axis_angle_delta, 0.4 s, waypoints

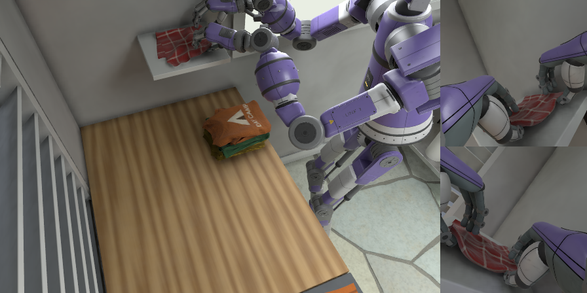R 585 -202 1187, 63 8 -77, 77 10 63, 23, tips 15 28 124, 21 65 125, 4 66 125, -13 66 121. L 572 -98 1187, 54 -37 -75, -77 15 -63, 25, tips 15 -27 124, 21 -67 125, 4 -67 126, -12 -68 122. Base. Camera 512 835 1823, 1 -62 -78, -100 -1 0

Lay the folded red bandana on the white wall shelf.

right position: -2.2 0.2 2.7; rotation: -0.04 0.06 -1.00 0.5; gripper: 2.3; thumb: 0.0 0.0 0.0; index: 0.0 0.0 0.0; middle: 0.0 0.0 0.0; ring: 0.0 0.0 0.0
left position: -5.1 -0.1 2.2; rotation: 0.82 0.56 0.12 0.1; thumb: 0.0 0.0 0.0; index: 0.0 0.0 0.0; middle: 0.0 0.0 0.0; ring: 0.0 0.0 0.0
base: 0.0 0.0 0.0
